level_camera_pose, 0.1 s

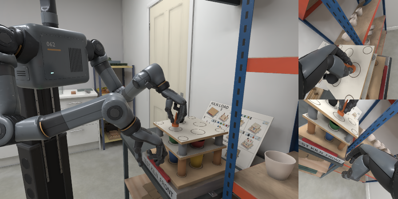R -2 324 521, 0 100 0, 97 0 25, 38, tips 17 20 124, 26 74 124, 6 74 125, -13 41 67. L 112 239 696, 0 100 -1, -96 0 26, 5, tips 17 -34 123, 24 -56 125, 6 -55 125, -13 -42 56. Base. Camera 498, 0 21 98, 100 0 0
R500581380500600500597500525038t500500500i500500500m500500500r500500500 L528560424500600499404500526005t500500500i500500500m500500500r500500500 B500500500

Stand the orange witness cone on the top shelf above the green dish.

L528561424500600499404500526000t501489497i500506498m500505498r500500501
